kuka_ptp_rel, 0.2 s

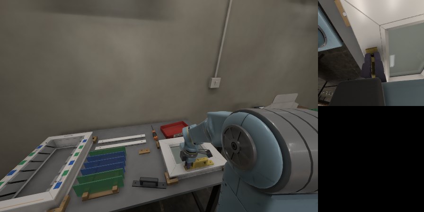R joints 8 1 -3 132 -14 54 -115, 365 -60 64, 1 0 -100, 100 -1 1, 7. Torso joints 354. Camera 31 164 557, 90 -20 -40, -22 -98 0

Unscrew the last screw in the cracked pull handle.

PTP_REL {A1 0.50, A2 0.10, A3 0.20, A4 -0.13, A5 0.13, A6 -0.03, A7 -20.86}
GRIP(0.3)
